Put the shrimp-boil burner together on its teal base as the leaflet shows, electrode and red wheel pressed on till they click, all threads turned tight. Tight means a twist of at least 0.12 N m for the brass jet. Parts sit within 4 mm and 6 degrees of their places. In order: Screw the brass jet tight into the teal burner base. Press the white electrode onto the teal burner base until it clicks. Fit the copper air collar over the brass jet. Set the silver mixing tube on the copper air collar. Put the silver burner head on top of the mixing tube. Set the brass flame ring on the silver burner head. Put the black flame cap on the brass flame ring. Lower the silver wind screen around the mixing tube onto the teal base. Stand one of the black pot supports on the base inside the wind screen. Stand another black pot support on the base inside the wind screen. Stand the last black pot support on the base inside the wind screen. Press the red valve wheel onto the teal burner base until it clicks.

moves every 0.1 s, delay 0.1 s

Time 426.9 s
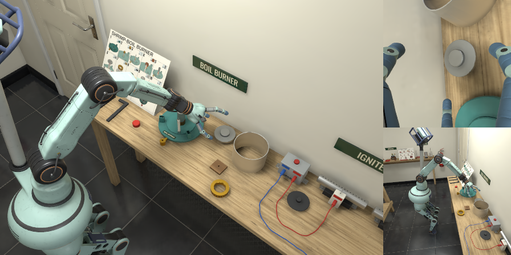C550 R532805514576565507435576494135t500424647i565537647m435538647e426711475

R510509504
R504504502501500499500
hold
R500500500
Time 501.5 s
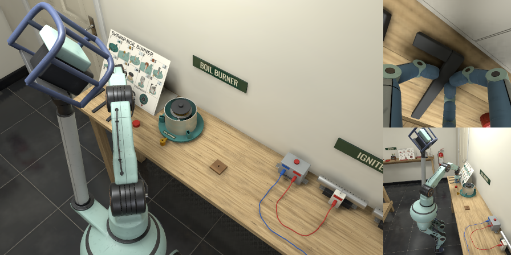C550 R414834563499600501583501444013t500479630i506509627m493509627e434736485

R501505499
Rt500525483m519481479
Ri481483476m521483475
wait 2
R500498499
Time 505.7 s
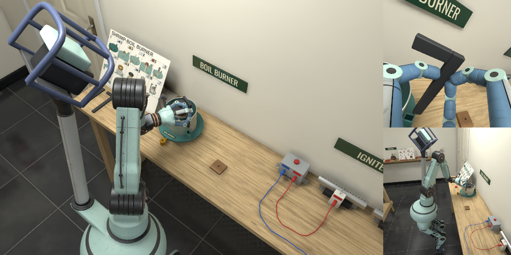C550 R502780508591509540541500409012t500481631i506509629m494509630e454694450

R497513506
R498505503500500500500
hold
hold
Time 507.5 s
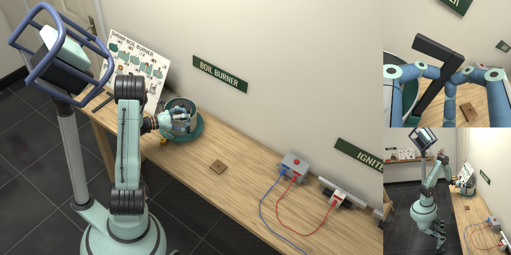C550 R501789510595505530530501405012t500481631i506509629m494509630e451704463

R500505500
R500505500
R500504500
R500504499
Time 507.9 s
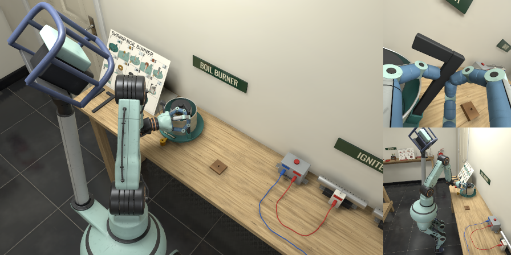C550 R502791510595505530530501404012t500481631i506509629m494509630e451705465

R500505499
R500505500t500522486m521482470
R500505500501500500500
R499505499
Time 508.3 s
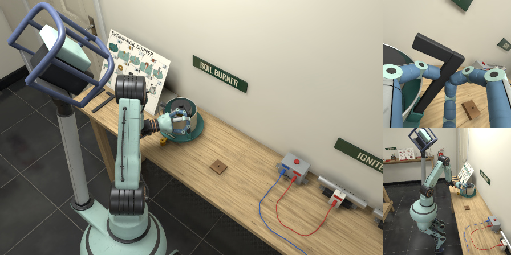C550 R502793510595505530530501405012t500481631i506509629m494509630e451707467

R499505499
R500505499501500500500
R500505499
R500504499501500499500
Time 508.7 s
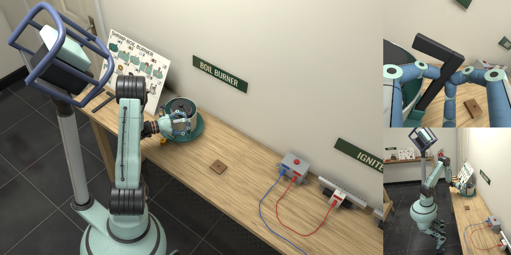C550 R502796509595505530530502405012t500481631i506509629m494509630e451709469

R499504500
R500505500
R500506500
R500506500
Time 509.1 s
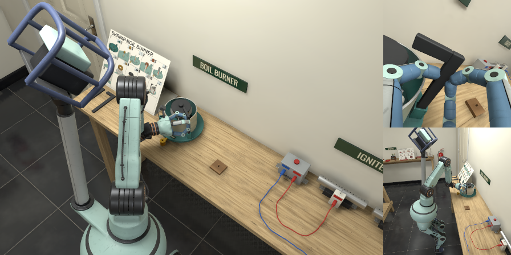C550 R501798509595504530530503405012t500481631i506509629m494509630e451711471

R500505501500501500500
hold
R500499500
hold
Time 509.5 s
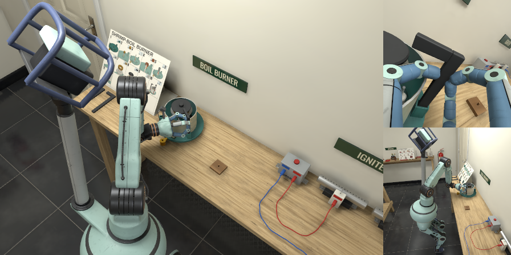C550 R501799509596503529529503404012t500481631i506509629m494509630e451712471

R500500500500500500500
hold
Rm521482469
hold
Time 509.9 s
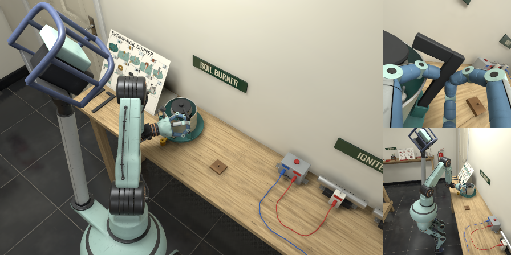C550 R501799509595504529529503404012t500481631i506509629m494509630e451712471

Rt500513493i487489487m514488484
R501500500t500501499i498499499m502499499
Rt500498500i501501500m499501500
Rt500496500i503502500m497502500
Rt500496500i504502500m496502500
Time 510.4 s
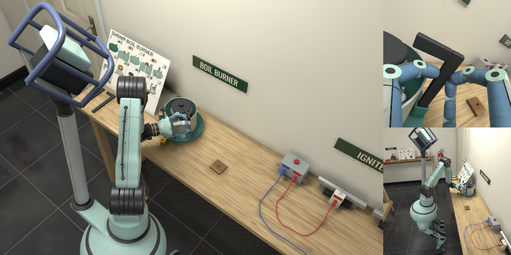C550 R501799509595504529529503404016t500478632i507511630m493511630e451712471

Rt500497499
Rm498501500
R500500500
Rt500499500
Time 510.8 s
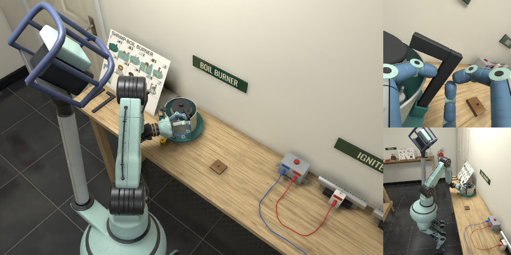C550 R501799509595504530529503405021t500475631i510512630m490512630e451712471

R500500500
hold
hold
R490497497t500498501i506501501m494501501
R482494494499500501500i508500502m492500502
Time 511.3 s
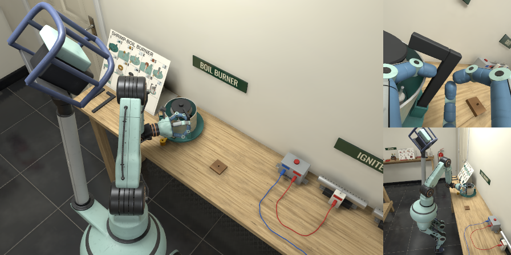C550 R501798509595504530529503404022t500475631i510512630m489512630e450711471

R483492494494497508500t500501501i508500502
R490492496489495515500t500503501m495500502
R495493497486492518500i503500501m497500501
R498494499485489519500t500502500
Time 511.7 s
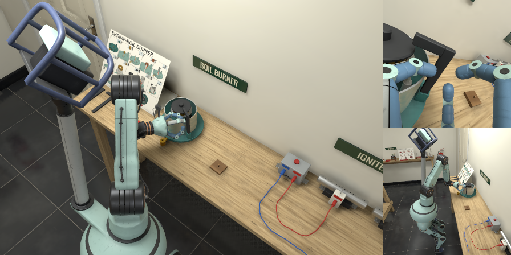C550 R495796506592521533535497406030t500475633i519512632m481512632e450698457

R499494499485487519500
R499494499485484518500
R499494500486482515500
R500494500486479513500
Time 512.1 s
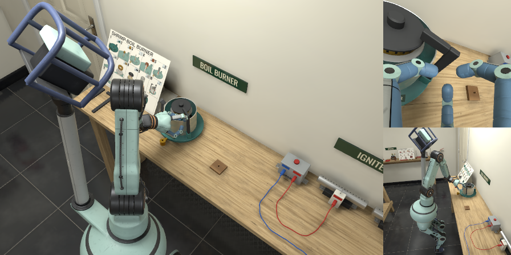C550 R494794506574552543556488418030t500477632i520512632m480512633e456686434

R500495500487478510500
R501495500488476507500
R501495500489475504500
R501495501490474502500
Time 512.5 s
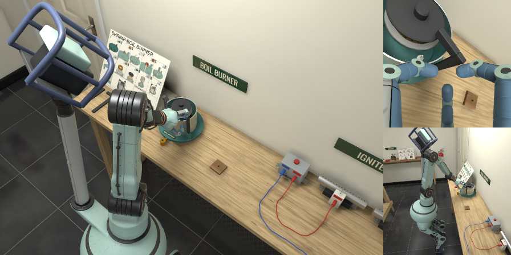C550 R493793507550569552581483444030t500477632i520512632m480512633e458681418

R502496501491474500500
R502496501492474499500
R502496502492474497500
R502497501493474496500
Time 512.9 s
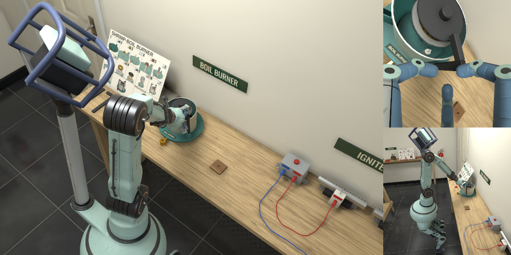C550 R493791507529576558596478482030t500477632i520512632m480512633e457680413

R502497501494473495500
R503497501495474494500
R503497502495474494500
R502498501495473493500
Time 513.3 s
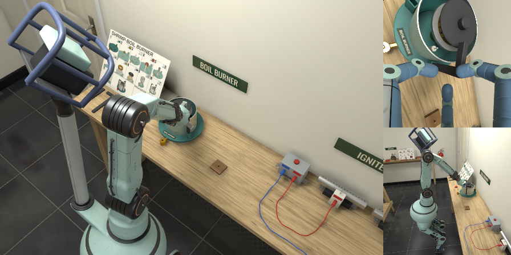C550 R493790508512580559593470522030t500477632i520512632m480512633e458680414

R502498501496473493500
R502498502497474493500
R502498501498474492500
R502498501498475492500
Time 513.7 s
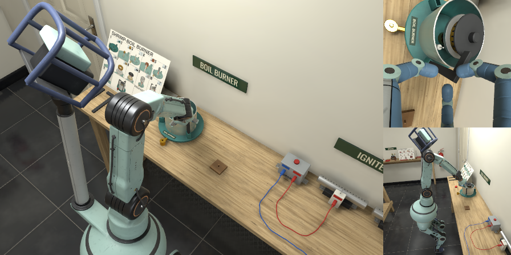C550 R494789508497583556573463558030t500477632i520512632m480512633e460681417

R502497502498475492500
R502498502498474491500
R502498502499474491500
R501498502499474491500
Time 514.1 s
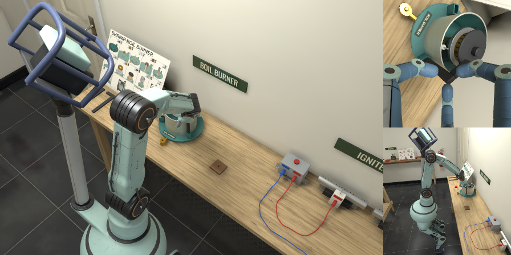C550 R494788508486585551540458581030t500477632i520512632m480512633e463682420

R501498501499474491500
R501497501499474491500
R501497502499475492500
R501498502499475491500
